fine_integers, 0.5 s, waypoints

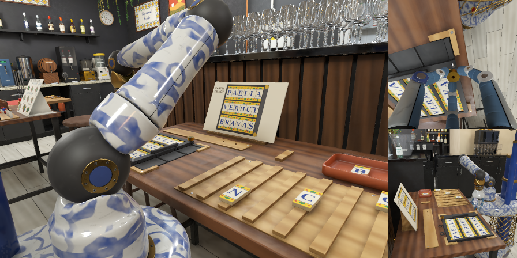R 303 313 60, 1 1 -100, -71 70 0, 20, tips 0 -16 147, 17 9 147, -17 10 146. Base. Camera -63 -344 291, 68 69 -25, 70 -71 -4
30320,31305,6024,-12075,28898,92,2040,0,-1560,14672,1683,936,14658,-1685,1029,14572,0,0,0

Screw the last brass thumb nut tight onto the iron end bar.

30316,31126,5100,-12026,28912,107,546,0,-673,14287,668,332,14141,-967,526,14254,8,7,-2
